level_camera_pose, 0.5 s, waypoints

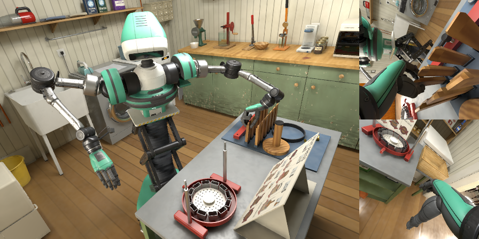R -371 672 697, 0 100 -1, 66 0 -75, 96, tips 15 -12 123, 21 105 125, 4 106 125, -12 107 122, -28 104 102. L 319 677 1029, -31 88 -37, 77 0 -64, 14, tips 15 -32 124, 24 -62 125, 6 -61 126, -10 -40 66, -22 -39 59. Base. Camera 808, -5 50 86, 99 10 0
R407668424500600499566500425096t500500500i500500500m500500500r500500500l500500500 L580669507469588463577500436014t500500500i500500500m500500500r500500500l500500500 B500500500

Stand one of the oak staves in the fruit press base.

Ri500501500 L580669507470588463577499436000t501489497i499506498m500506498r500500497l501500498
